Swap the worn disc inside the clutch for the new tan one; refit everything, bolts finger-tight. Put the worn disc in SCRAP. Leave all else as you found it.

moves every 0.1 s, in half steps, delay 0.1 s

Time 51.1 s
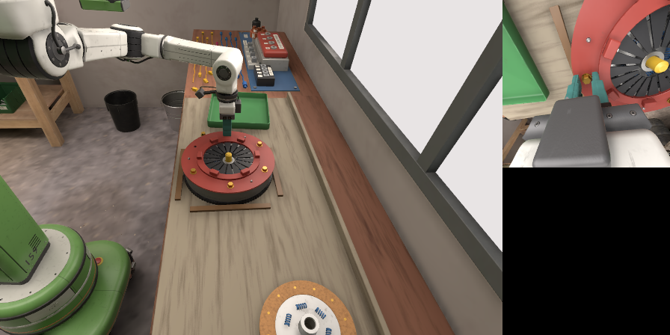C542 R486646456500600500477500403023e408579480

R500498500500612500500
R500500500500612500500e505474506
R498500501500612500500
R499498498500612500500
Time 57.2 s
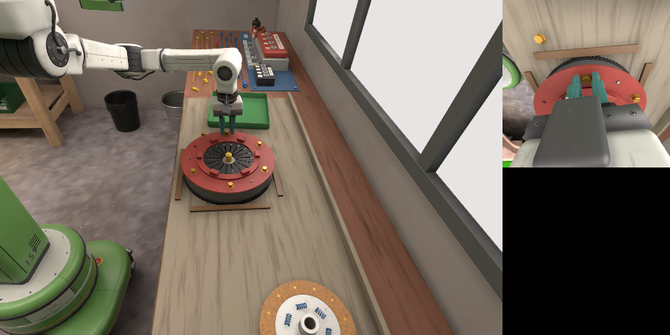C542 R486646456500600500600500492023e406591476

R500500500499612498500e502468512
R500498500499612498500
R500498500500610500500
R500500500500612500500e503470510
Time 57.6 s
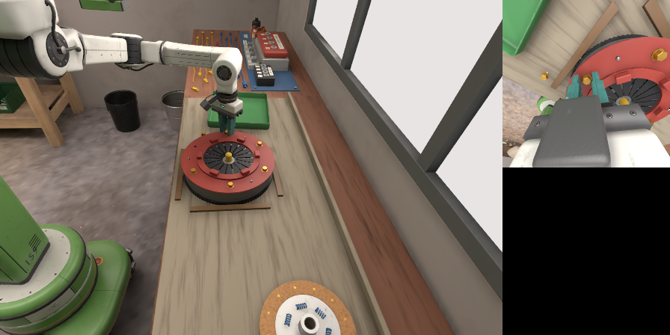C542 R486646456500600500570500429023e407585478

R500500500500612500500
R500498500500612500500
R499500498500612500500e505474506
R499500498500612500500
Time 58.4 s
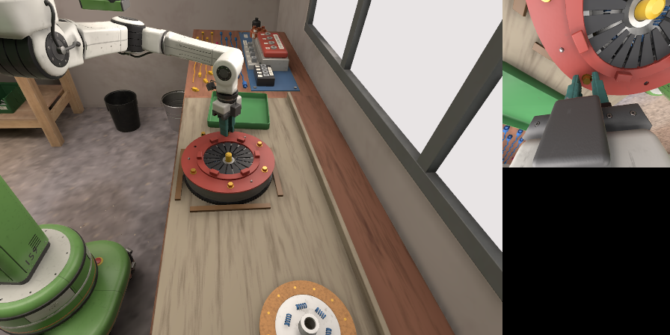C542 R486646456500600500420500440023e409574481

R500500500500610500500e505480503
R500500500500612500500
R500498500500612500500
R499500498500612500500e504484502
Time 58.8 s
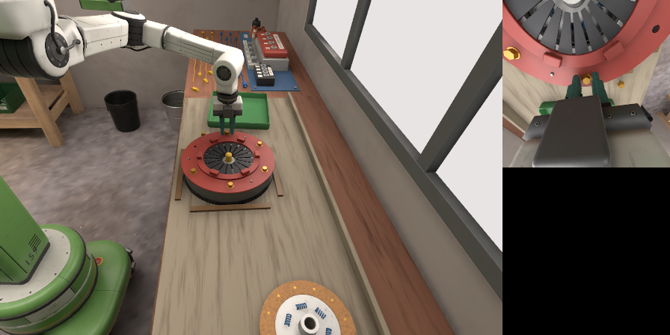C542 R486646456500600500401500516023e410571482

R499500498500612500500
R500498500500612500500
R500498500500596500500
R500500500499554498500
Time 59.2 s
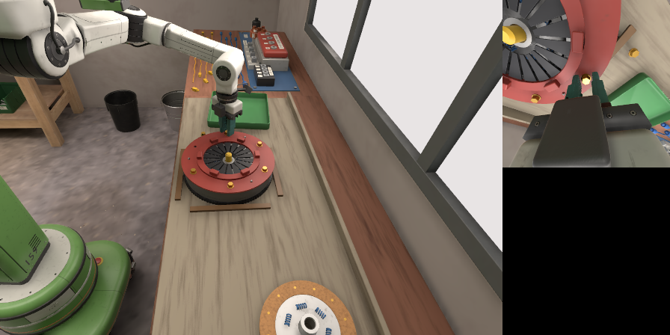C542 R486646456500600500440500580023e410568482

hold
R500500500500502500500e497508500
hold
hold
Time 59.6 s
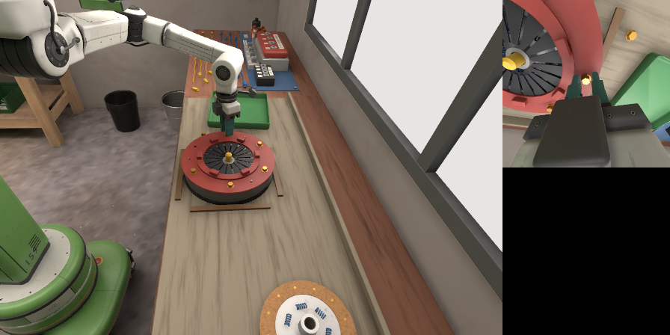C542 R486646456500600500447500585023e410569482

R500498500500500500485
hold
hold
hold
hold
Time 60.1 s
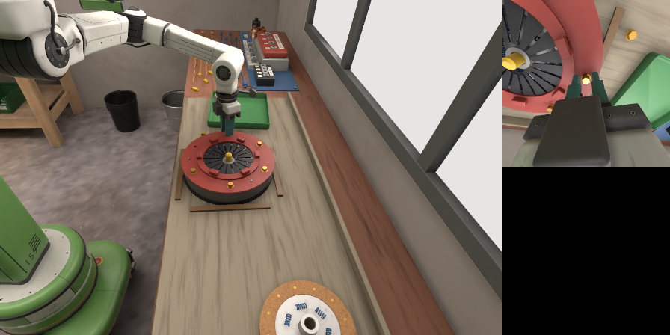C542 R486646456500600500447500585018e410569482

hold
hold
hold
R499500498500496500500
R499500498500464500500
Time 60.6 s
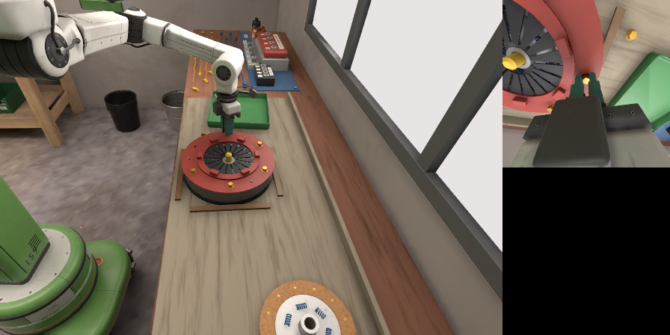C542 R486646456500600500446500584013e410569482

R499500498500424500500
R497500500500402500500e496514498
R500500500500396500500
R500500500500394500500
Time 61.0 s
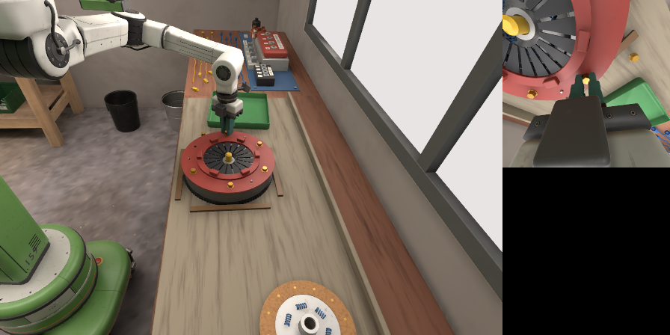C542 R486646456500600500407500537013e409572482

R500500500500392500500e497516497
R500500500500392500500
R500500500500394500500
R500500500500394500500e496520495
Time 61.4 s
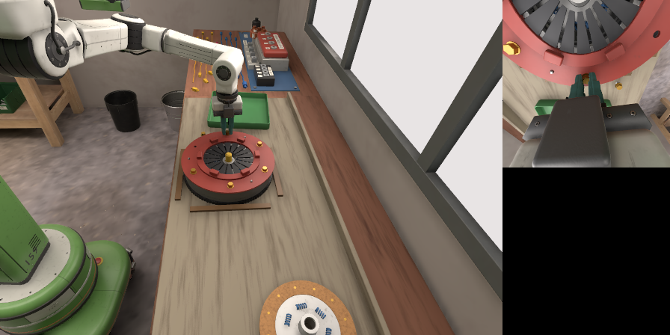C542 R486646456500600500408500462013e408576481

R500500500500394500500
R500500500500392500500
R502500499500392500500e496522495
R502500499500394500500
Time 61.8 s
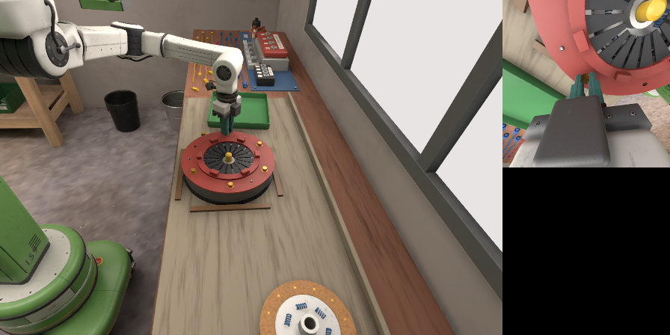C542 R486646456500600500461500408013e407580480

R502500499500394500500
R501500502500394500500e496524493
R501500502500394500500
R501498502502394499500
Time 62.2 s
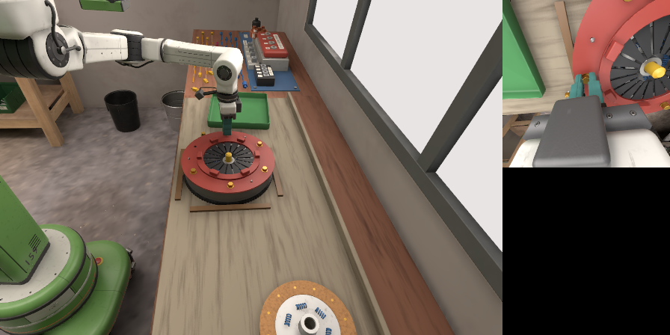C542 R486646456499600500544500410013e407586478

R501498502502392499500e497528490
R501498502500392500500
R501496502500394500500
R501496502502394499500e498528488
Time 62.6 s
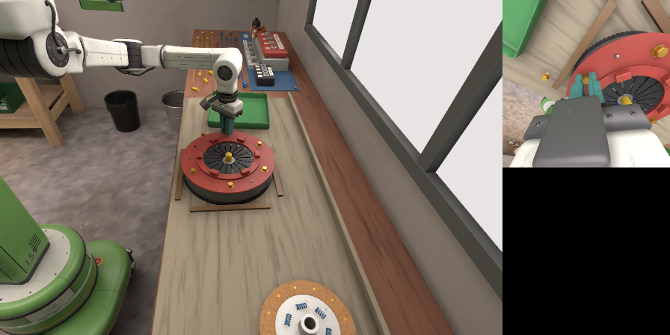C542 R486646455499600500590500457013e406592476

R501494502502396499500
R500496500500428500500
R498498501500468500500
hold
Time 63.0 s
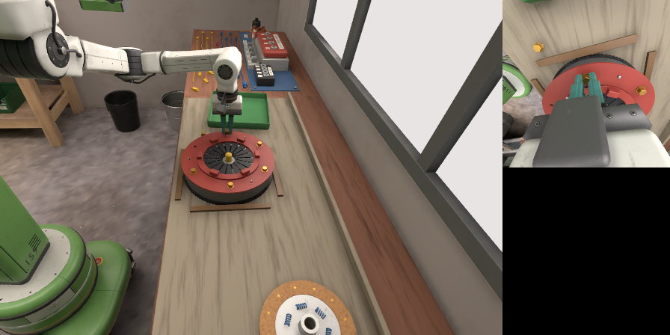C542 R486645456500600499600500508013e406597474

R500500500
hold
R500496500
R500484500
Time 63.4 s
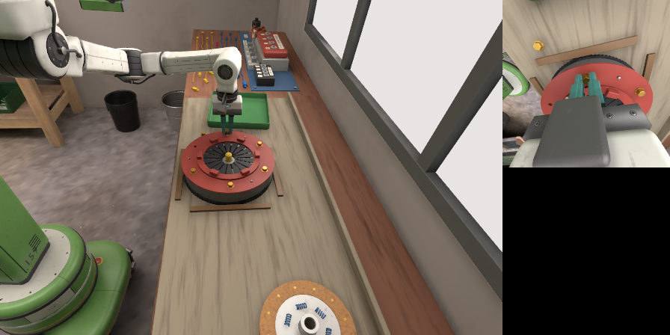C542 R486645456500600500600500508013e406597474

R500474500
R500466500e503472513
R498464507500506500500e501454520
R495468522500520500500e492448522
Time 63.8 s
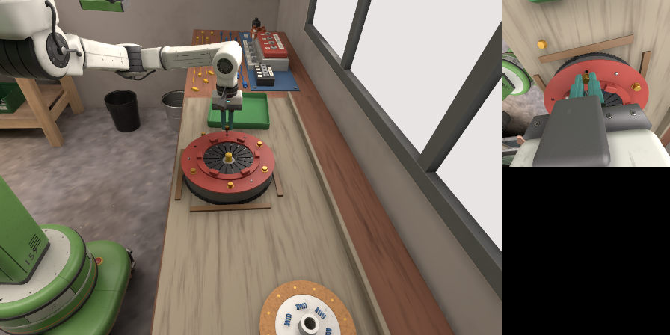C542 R486639456500600500600500506013e407591476

R489482543500536500500e481460518
R483496567500554500500e469470516
R481514574500566500500e468478511
R487538556500570500500
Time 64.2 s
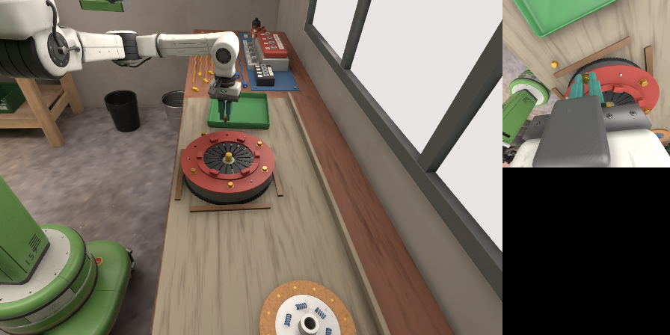C542 R483639470500600500594500465013e401584480

R493558529500566500500
R498568510500554500500
R498568501502538499500
R499564498e498538486
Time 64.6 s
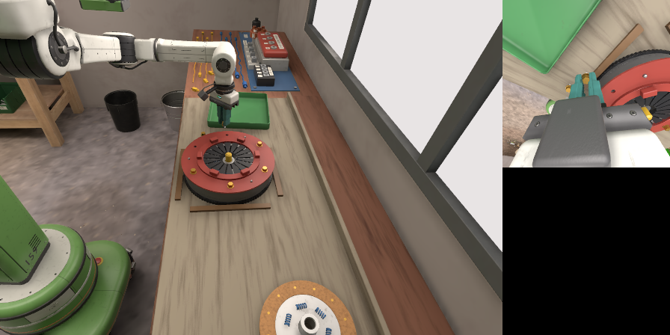C542 R482651472500600500577500436013e400588478

R500552500500504500500
R500534500
R500518500
hold
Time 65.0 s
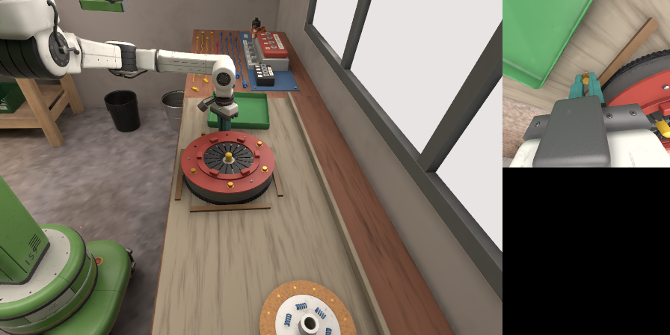C542 R482659472500600500576500435013e400593476

hold
R499500498500500500511
hold
hold
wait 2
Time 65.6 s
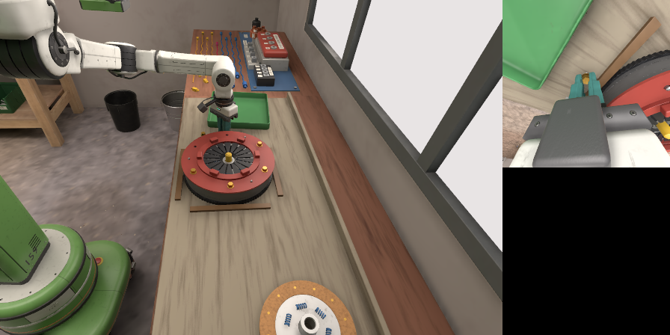C542 R482659472500600500576500435024e400593476

hold
hold
R500490500
R500480500500502500500
R500464500500516500500
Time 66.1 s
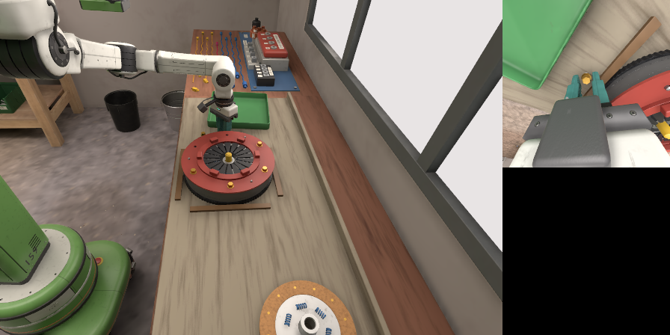C542 R482658472500600500576500435024e400592476

R501452502500536500500
R503446500500562500500
R502444499500584500500e504450517
R509450489500596500500e513450515
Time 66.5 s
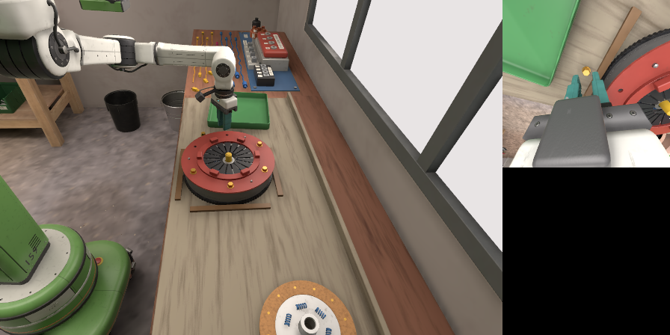C542 R482649472500600500551500414024e400585479

R522458479500598500500e525456511
R538472465500598500500e545468504
R549482456500598500500e558476498
R560492447500598500500e569484492
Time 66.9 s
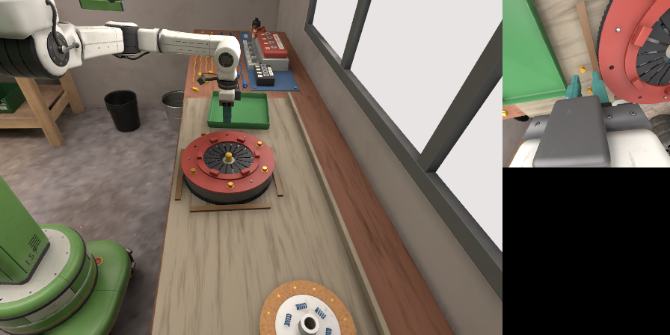C542 R488641467500600500483500402024e408577481

R565498443500598500500e573486488
R568502441500598500500e577488482
R565502440500598500500e579488478
R563502444500598500500e573490475
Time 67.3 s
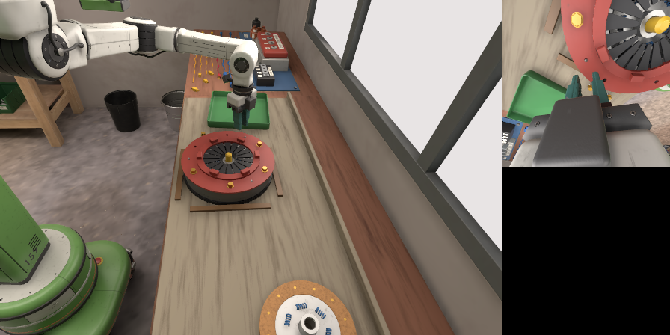C542 R502640455500600500423500437024e425574477

R558502448500598500500e569492473
R549504456499600498500e556490476
R537508466499598498500
R521512482499582498500
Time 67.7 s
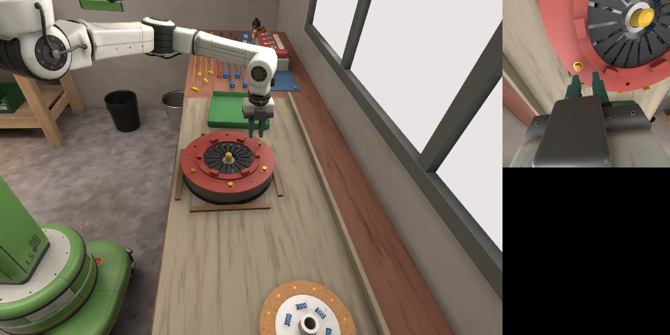C542 R514642444500600500401500512024e437573472

R509520489500562500500
R502520496500536500500
R500518500
R500512503502502499500
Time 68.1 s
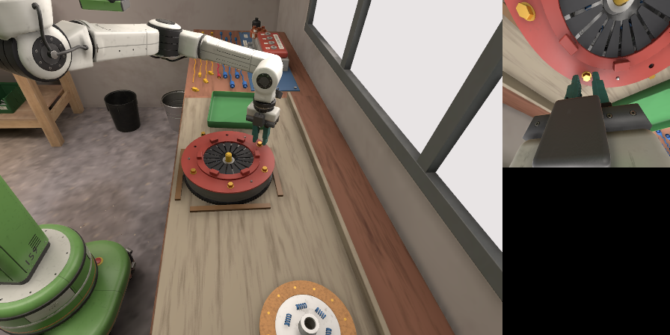C542 R515645443499600500408500540024e438575471

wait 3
R500498500500500500484
hold
hold
R499500498
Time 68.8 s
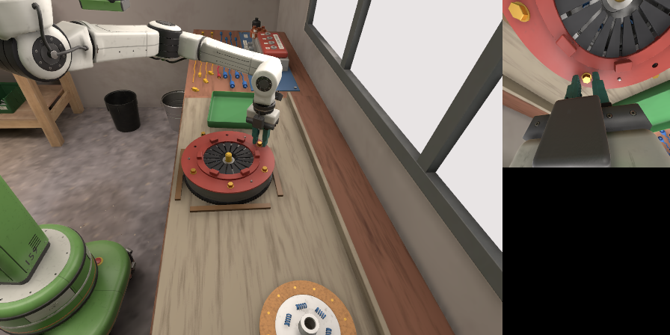C542 R515646443500600500409500541024e438575471

hold
hold
hold
hold
R500500500499484498500
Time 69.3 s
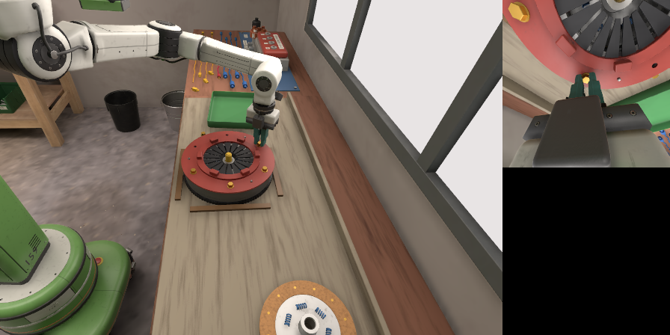C542 R515646443500600501409500540013e438575471

R500500500499444498500e500502500
R500500500500408500500
R500500500500394500500
R502500499500394500500
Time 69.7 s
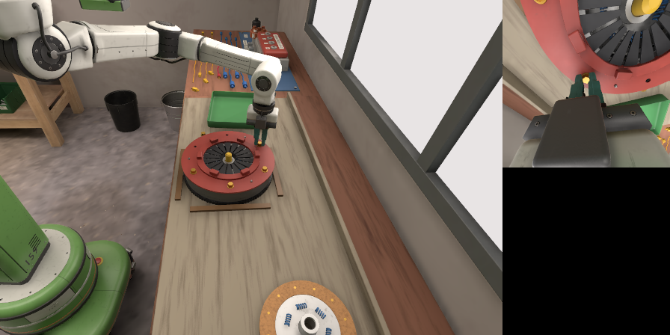C542 R515646443500600500401500487013e438577470

R502500499500394500500e500510497
R502500499500394500500
R502500499499392498500
R503500500499392498500e497516497
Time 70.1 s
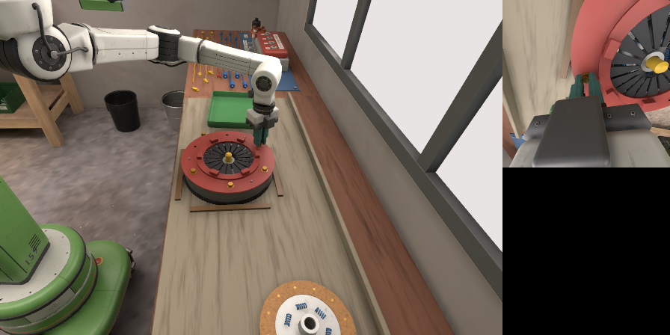C542 R515646443499600500430500428013e437579470

R503500500500394500500
R503500500500394500500
R503500500502392499500e496516495
R503500500502392499500
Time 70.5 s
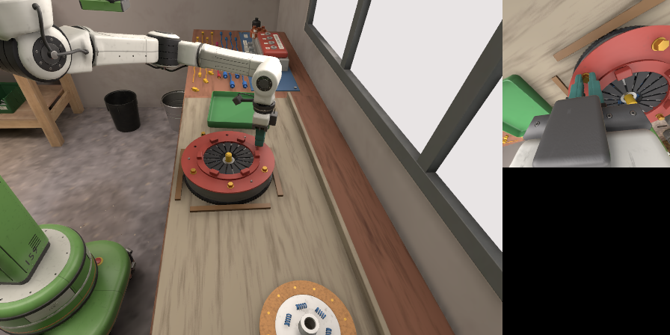C542 R515646443499600500510500400013e437583469

R503500500502394499500
R503500500502394499500e496518495
R501500502502392499500
R501500502502392499500e496518495
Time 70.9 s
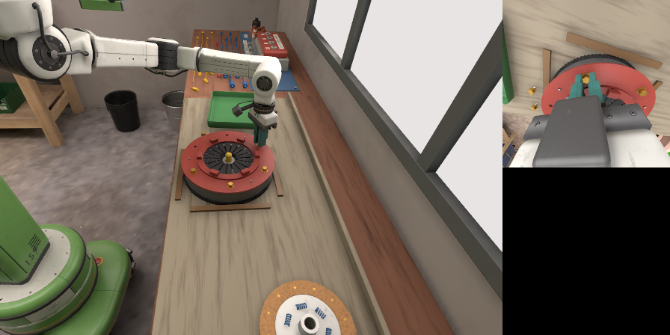C542 R515646443499600500569500428013e436587468

R501500502502392499500
R501500502502394499500e496520493
R501500502502394499500
R501500502500392500500e498520491
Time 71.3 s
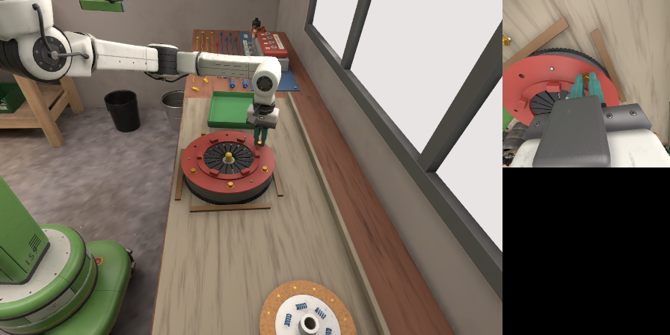C542 R515646443500600500600500506013e436591466

R501500502500392500500
R501500502502394499500
R501500502502394499500e495524488
R500500503502408499510
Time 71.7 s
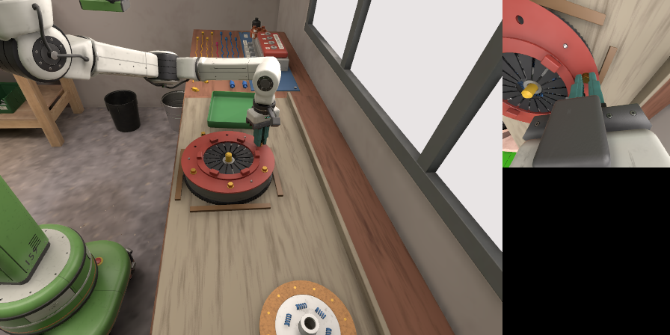C542 R515646443500600500574500567013e436596464

R500500503500448500500
hold
R498500501502498499500
hold
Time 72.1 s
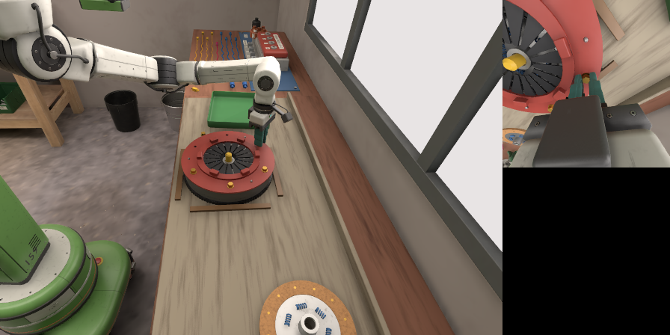C542 R515646443500600500548500588023e435597463

hold
R500500500500518500500
R500498500500558500500e502482509
R500498500500594500500
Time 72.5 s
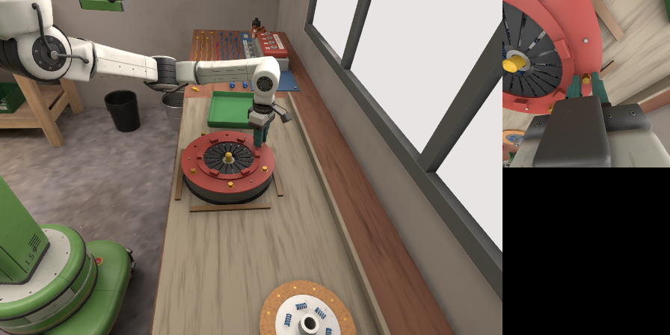C542 R515646443500600500563500578023e435596464

R500500500500610500500
R500500500498612501500e503474513
R500498500500612500500
R500498500500610500500e503470513
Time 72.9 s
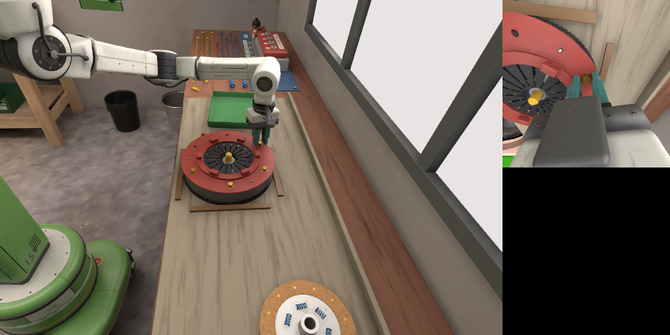C542 R515646443500600500598500519023e436591466

R499500498500612500500
R500500500500612500500
R500498500500612500500
R500498500500612500500e504476507
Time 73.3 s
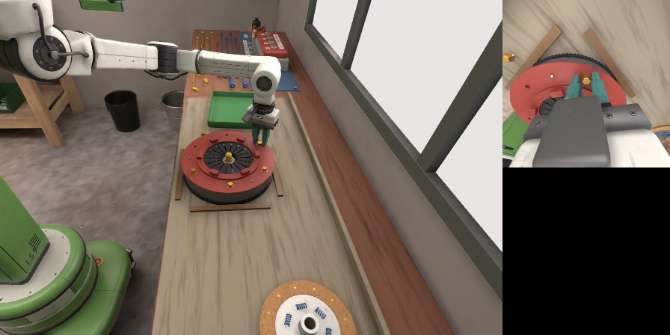C542 R515646443500600500582500443023e436587468

R500498500500612500500
R500500500500612500500
R499500498500612500500e502482506
R499498498500612500500
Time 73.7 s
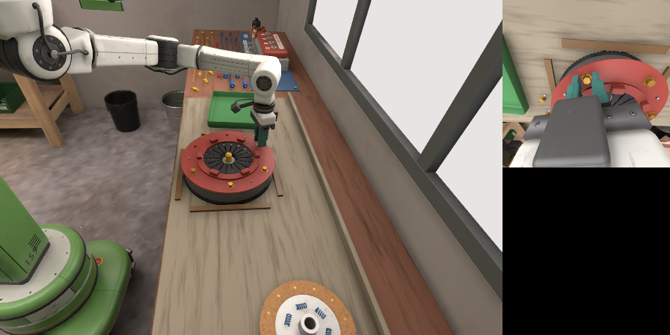C542 R515646443500600500515500401023e437582469

R500498500500610500500
R500500500500610500500e505482503
R500500500500612500500
R500500500500612500500
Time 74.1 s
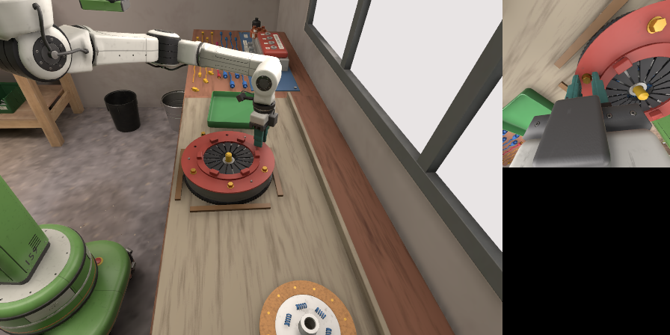C542 R515646443500600500440500420023e437579470

R500498500500612500500e503484503
R498500501500612500500
R500498500500612500500
R500500500500612500500e504484502
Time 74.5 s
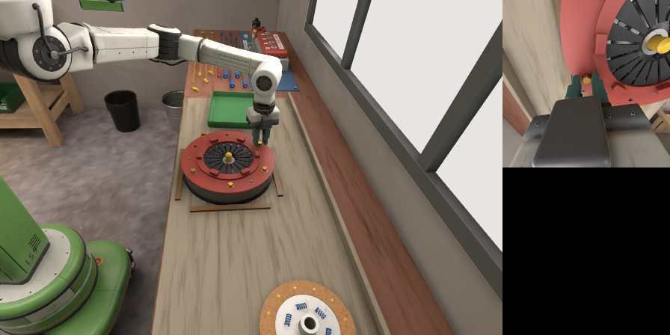C542 R515646443500600500401500488023e438576470

R500500500500612500500
R500498500500612500500
R499498498500612500500e500488503
R499498498500594500500
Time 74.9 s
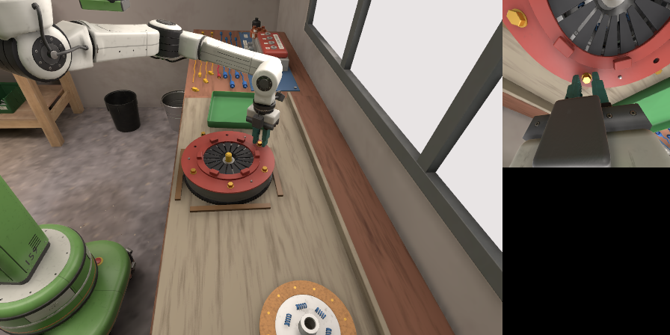C542 R515646443500600500430500571023e439573471

R500500500499554498500
hold
R500500500500502500500
hold
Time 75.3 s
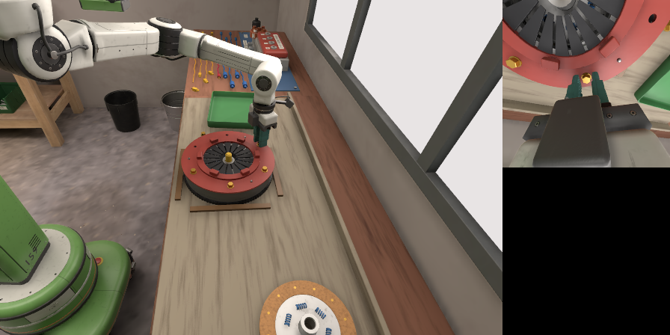C542 R515646443500600500449500586023e439573471

R500498500500500500485
hold
hold
hold
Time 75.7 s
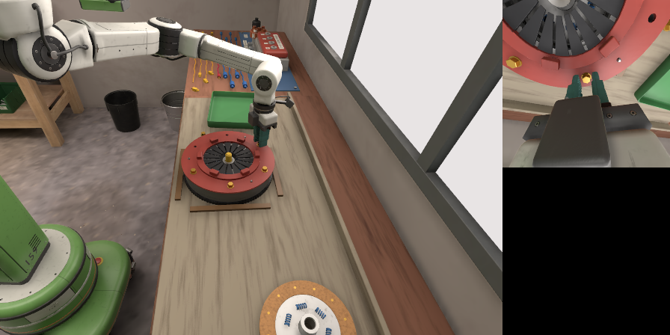C542 R515646443500600500449500586018e439573471

hold
hold
R499500498500496500500
R499500498500464500500
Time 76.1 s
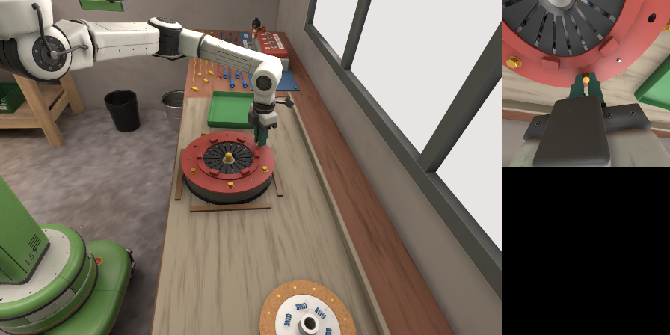C542 R515646443500600500445500584013e439573471

R499500498500422500500e497506500
R499500498500396500500
R499500498500388500500e499508498
R499500498500388500500
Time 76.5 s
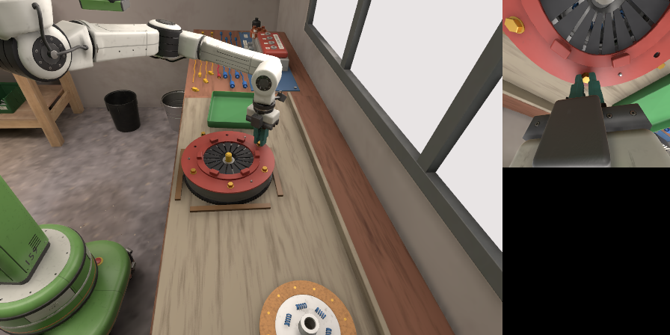C542 R515646443500600500407500536013e438575471

R500500500500388500500
R502500499500386500500e500512497
R502500499500386500500
R502500499500388500500
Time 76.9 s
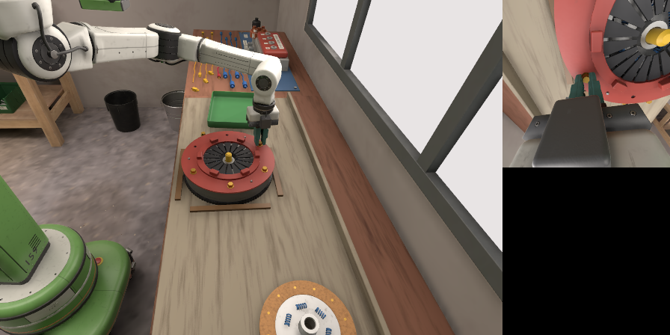C542 R515646443500600500414500448013e438577470

R502500499500388500500e497512497
R502500499500388500500
R502500499500388500500
R503500500502388499500e497516497
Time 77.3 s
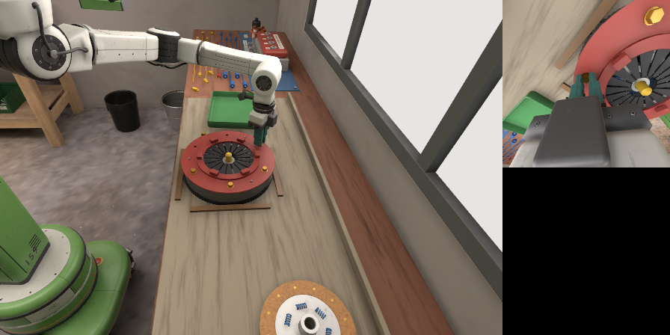C542 R515646443499600500477500403013e437580470

R503500500502388499500
R503500500502386499500e496518495
R503500500500386497500
R503500500500388497500e496516495
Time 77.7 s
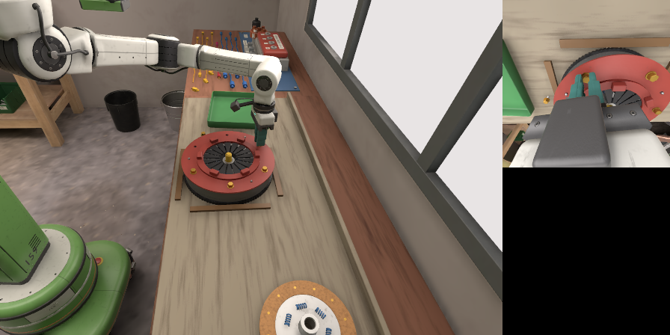C542 R515646443499600500546500411013e436584469

R504500502502388499500
R503500503500388500500
R503500503500386500500e498518494
R503500503502386499500
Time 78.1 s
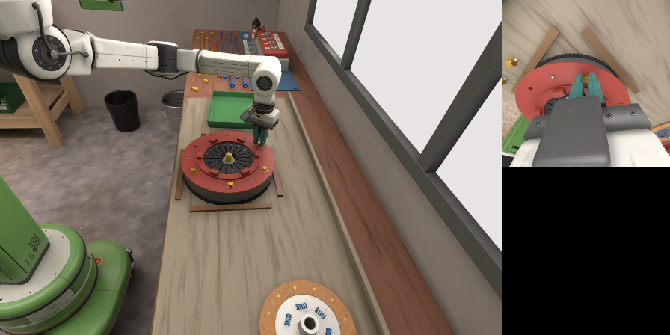C542 R515646443499600499598501482013e436588467

R501500502502388499500
R501500502502388499500e497524490
R500500503502388499500
R500500503502388499500
